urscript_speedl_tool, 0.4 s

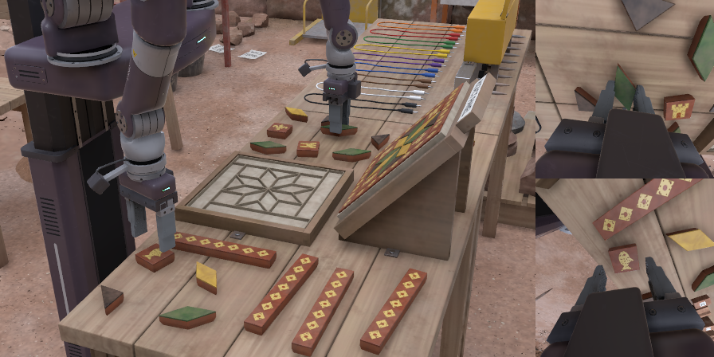R -217 654 1073, -1 100 0, 74 0 -67, 65. L 155 676 1600, -1 100 1, -48 0 -88, 33. Base. Camera 711, -1 45 89, 100 3 0

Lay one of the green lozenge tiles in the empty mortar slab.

speedl(in_tool([0.000, 0.000, 0.000, 0.00, 0.00, 0.00]), a=5) # right
rq_move(79) # right
speedl(in_tool([-0.007, 0.136, -0.080, 0.01, 0.00, -0.32]), a=5) # left
rq_move(255) # left
set_base([0.000, 0.000, 0.000])
